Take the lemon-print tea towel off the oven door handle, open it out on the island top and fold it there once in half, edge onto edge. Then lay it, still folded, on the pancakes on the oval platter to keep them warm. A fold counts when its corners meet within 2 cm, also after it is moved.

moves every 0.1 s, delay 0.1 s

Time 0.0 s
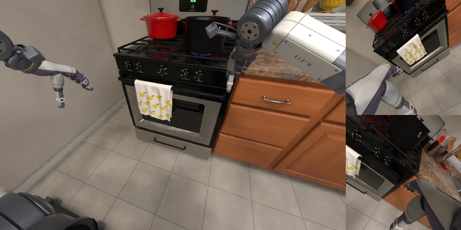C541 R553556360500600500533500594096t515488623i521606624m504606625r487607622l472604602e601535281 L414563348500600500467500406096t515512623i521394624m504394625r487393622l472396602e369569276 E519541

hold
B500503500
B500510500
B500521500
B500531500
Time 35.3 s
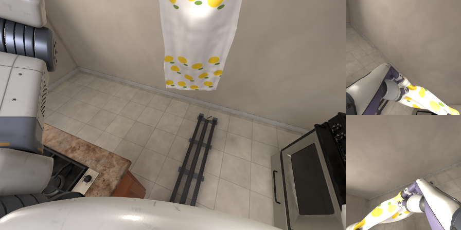C552 R540487357422545544560532573000t516542625i523554627m505550626r488547622l473549610e601530295 L491488365587545519536468412000t515461624i522448626m502453625r488453622l472451610e423531324 E509552

B462511554
B458514559
B455517563
B451520567
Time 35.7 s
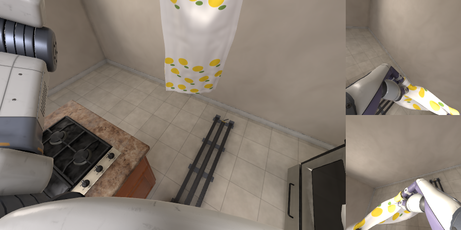C552 R540488357422545544560532573000t516542625i523555627m505550626r488547622l473549610e601530295 L491488365587545519536468412000t515461624i522448626m502453625r488453622l472451610e425531324 E509552

B447524571
B446529573
B445534576
B444539578
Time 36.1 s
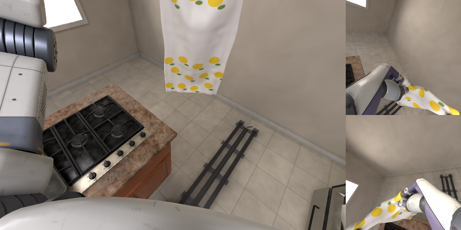C552 R540487357422545544560532573000t516542625i523555627m505550626r488547622l473549610e603530295 L491487365587545519536468412000t515460624i522448626m502452625r488453622l472451610e426531326 E509552

B444544580
B446548581
B447552582
B450555582
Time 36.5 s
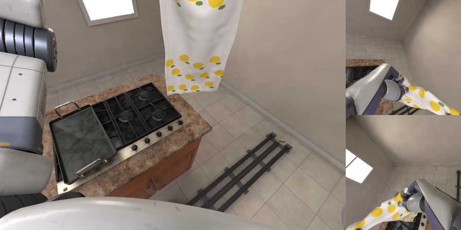C552 R540487357422545544560532573000t516542625i523555627m505550626r488547622l473549610e605530294 L491488365587545519536468412000t515460624i522448626m502452625r488453622l472451610e428531325 E509552

B453560584
B457563584
B461564583
B466564581
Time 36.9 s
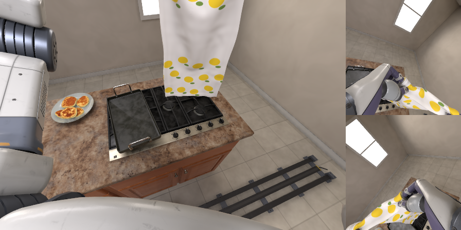C552 R540487357422545544560532573000t516542625i523555627m505550626r488547622l473549610e605530294 L491487365587545519536468412000t515460624i522448626m502452625r488453622l472451610e428531325 E509552

B471564580
B477562576
B482560574
B486557571
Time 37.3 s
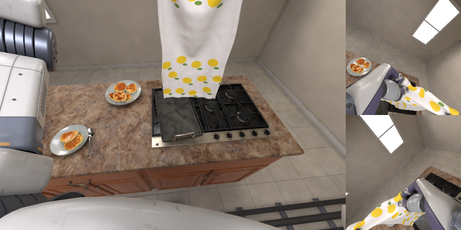C552 R540487357422545544560532573000t516542625i523555627m505550626r488547622l473549610e605530293 L491487365587545519536468412000t514460624i522448626m502452626r488453622l472451610e428531324 E509552

B489554568
B493550563
B496545559
B498541556
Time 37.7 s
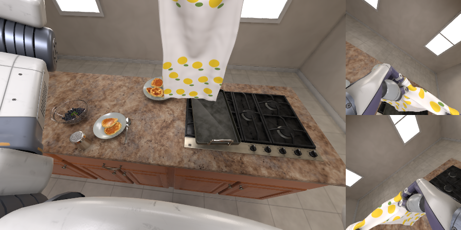C552 R540487357422545544560532573000t516542625i523555627m505550626r488547622l473549610e604530293 L491488365587545519536468412000t514460624i522448626m502452626r488453622l472451610e427531322 E509552

B500537551
B502532546
B502528541
B502523535
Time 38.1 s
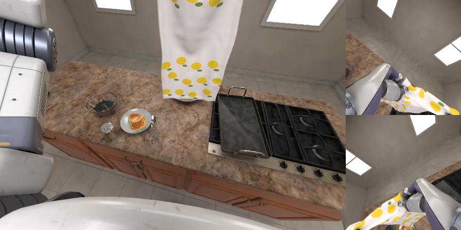C552 R540487357422545544560532573000t516542625i523555627m505550626r488547622l473549610e599530296 L491487365587545519536468412000t514460624i522448626m502452626r488453622l472451610e422531321 E509552

B503519529
B503515523
B502511517
B501507511
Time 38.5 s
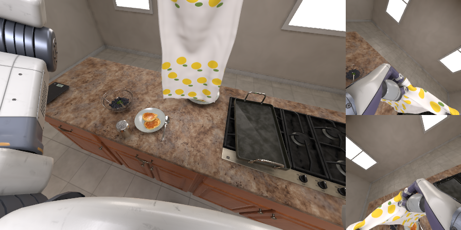C552 R540487357422545544560532573000t516542625i523555627m505550626r488547622l473549610e601530295 L491487365587545519536468412000t514459624i522448626m502452626r488453622l472451610e423531321 E509552

B501503505
hold
hold
hold
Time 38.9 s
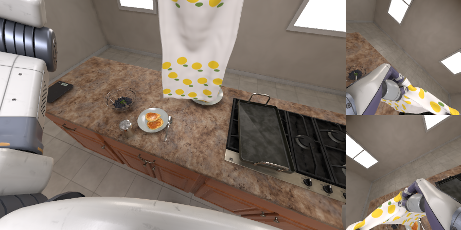C552 R540487357422545544560532573000t516542625i523555627m505550626r488547622l473549610e599530296 L491487365587545519536468412000t514459624i522448626m502451626r488453622l472451610e421531321 E509552

hold
hold
hold
hold
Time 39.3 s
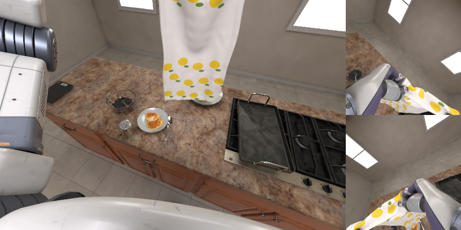C552 R540487357422545544560532573000t516542625i523555627m505550626r488547622l473549610e599530296 L491487365587545519536468412000t514459624i522448626m502451626r488453622l472451610e421531321 E509552

hold
hold
hold
hold
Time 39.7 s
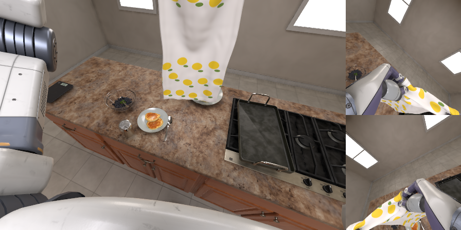C552 R540487357422545544560532573000t516542625i523555627m505550626r488547622l473549610e599530296 L491487365587545519536468412000t514459624i522448626m502451626r488453622l472451610e421531321 E509552

hold
hold
hold
hold
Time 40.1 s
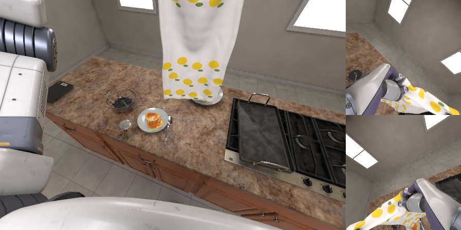C552 R540487357422545544560532573000t516542625i523555627m505550626r488547622l473549610e599530296 L491487365587545519536468412000t514459624i522448626m502451626r488453622l472451610e421531321 E509552

hold
hold
hold
hold
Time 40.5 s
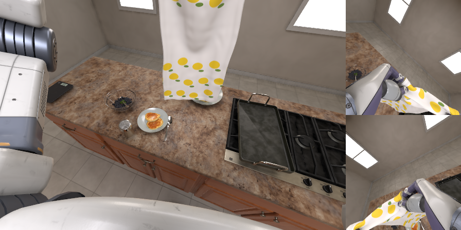C552 R540487357422545544560532573000t516542625i523555627m505550626r488547622l473549610e599530296 L491487365587545519536468412000t514459624i522448626m502451626r488453622l472451610e421531321 E509552

hold
hold
hold
hold
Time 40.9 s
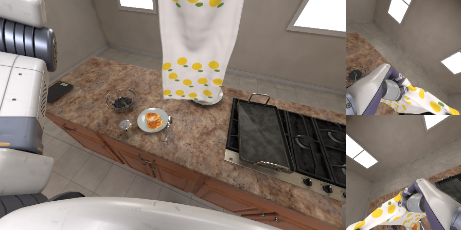C552 R540487357422545544560532573000t516542625i523555627m505550626r488547622l473549610e599530296 L491487365587545519536468412000t514459624i522448626m502451626r488453622l472451610e421531321 E509552

hold
hold
hold
hold
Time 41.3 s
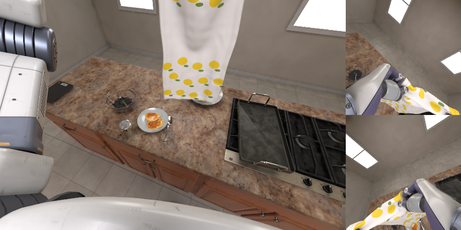C552 R540487357422545544560532573000t516542625i523555627m505550626r488547622l473549610e599530296 L491487365587545519536468412000t514459624i522448626m502451626r488453622l472451610e421531321 E509552

hold
hold
hold
hold
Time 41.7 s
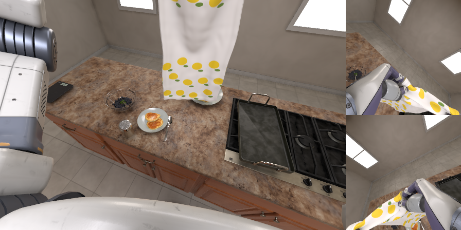C552 R540487357422545544560532573000t516542625i523555627m505550626r488547622l473549610e599530296 L491487365587545519536468412000t514459624i522448626m502451626r488453622l472451610e421531321 E509552

hold
hold
hold
hold
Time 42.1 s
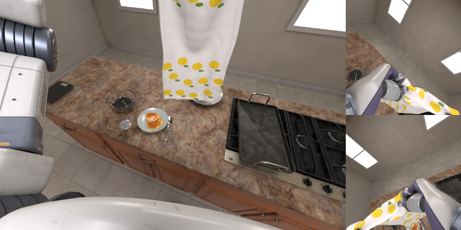C552 R540487357422545544560532573000t516542625i523555627m505550626r488547622l473549610e599530296 L491487365587545519536468412000t514459624i522448626m502451626r488453622l472451610e421531321 E509552

hold
hold
hold
hold
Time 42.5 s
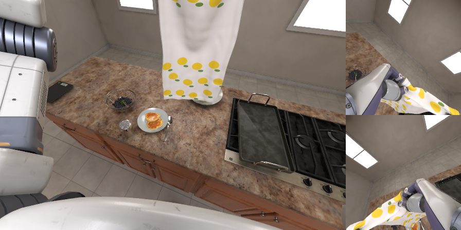C552 R540487357422545544560532573000t516542625i523555627m505550626r488547622l473549610e599530296 L491487365587545519536468412000t514459624i522448626m502451626r488453622l472451610e421531321 E509552

hold
R499507510500501500500 L500507507501498500500
R499515522501502500500 L500515515501496500500
R498523535502503500500 L499523524501494500500
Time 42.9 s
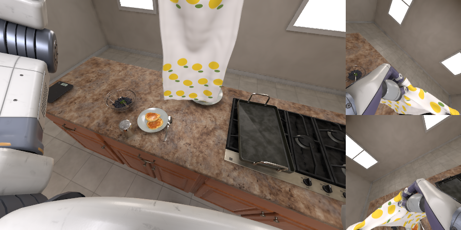C552 R540489360423545545561532573000t516542625i523555627m505550626r488547622l473549610e599530297 L491489367587545521537468413000t514459624i522448626m502451626r488453622l472451610e421532322 E509552

R498528544502504500500 L499528530502493500500
R497531547502505499500 L499531533502492500500
R497532547502505499500 L499531533502491500500
R498530544502505500500e486517510 L498530530502491500500
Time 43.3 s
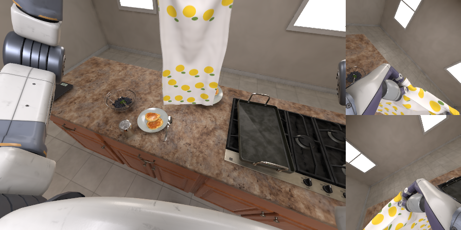C552 R539501378426544551565529570000t516542625i523555627m505550626r488547622l473549610e597537298 L491501379584544531546470416000t514459624i522448626m502451626r488453622l472451610e420540322 E509552

R498530544502505500500 L499530530503492500500
R497530545503505500500 L499530531503492500500
R497531546503505499500 L499531531502492500500
R498531546502505499500 L500531531502491500500
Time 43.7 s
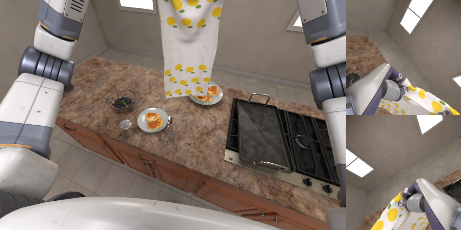C552 R539512395429543556569527567000t516542625i523555627m505550626r488547622l473549610e591543303 L490512391580543541555473421000t514459624i522448626m502451626r488453622l472451610e420548323 E509552

R498531545502505500500 L500530531502491500500e504513501
R497530545502505500500e480497507 L500530531502492500500e504513502
R497530544502505500500e478489506 L499530530502492500500e506512501
R498527540502504500500e474490506 L498530528502493500500
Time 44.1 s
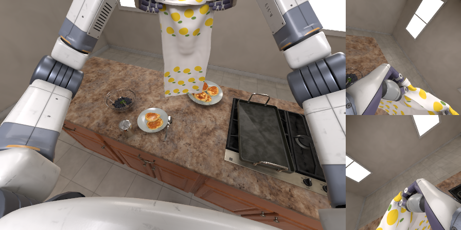C552 R537527417434542562574525562000t516543625i523555627m505550626r488547622l473549610e582545306 L490527407574542553565475428000t514459624i522448626m502451626r488453622l472451610e421555323 E509552

R497528534502503500500 L497529526502495500500
R495527527 L495528523
R495528520 L495527518
R499528505499496500500 L498528503498500500500
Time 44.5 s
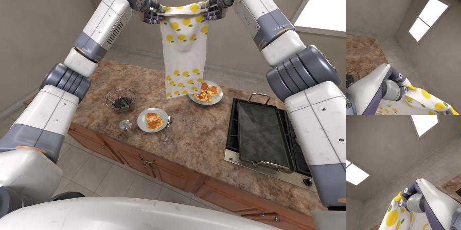C552 R536540431436541565576524560000t516543625i523555627m505550626r488547622l473549610e570542308 L488540418571541558569477432000t514459624i522447626m502451626r488453622l472451610e424560323 E509552

R505527489497490499500 L503528487497500500500
R512526475496485499500 L508526473496499500500e489518493
R514524467496483500500 L512525466496499500500e488515493
R514525464495482500500 L513525463495500500500
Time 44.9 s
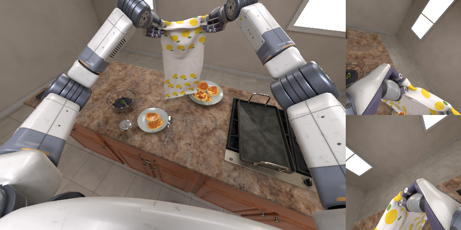C552 R537550427429544555568525569000t516542625i523555627m505550626r488547622l473549610e577550307 L490550413571543556569474433000t514459624i522447626m502451626r488453622l472451610e422567321 E509552

R512526464495482499500 L510526463494500501500
R510529464494485498500 L509530464494500501500
R509534464493488498500 L509535464493500500500
R510537465493491498500 L510538465492500500500e495518492
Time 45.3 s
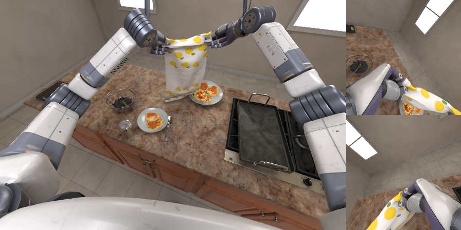C552 R542562411419548534551530580000t516542625i523555627m505550626r488547622l473549610e593562301 L494562398570548553570470435000t514459624i522448626m502451626r488453622l472451610e418574319 E509552

R511539465493493497500 L510539465492500500500e496517492
R511540465493493496500 L511540465492500501500e498519491
R510541464492493496500e520521479 L511540465492500501500e500520491
R510540465492494496500 L510540465492499500500e501519491
